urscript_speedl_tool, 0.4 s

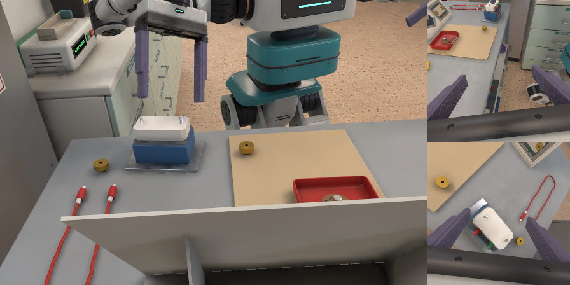R -96 302 640, -6 84 -54, -79 -37 -49, 111. L 466 262 806, -81 56 -18, -28 -9 96, 128. Camera 449, -3 55 84, 100 6 0

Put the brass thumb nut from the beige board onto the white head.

speedl(in_tool([0.089, -0.100, 0.002, 0.46, -0.30, -1.03]), a=5) # right
rq_move(155) # right
speedl(in_tool([0.000, 0.000, 0.000, 0.00, 0.00, 0.00]), a=5) # left
rq_move(0) # left
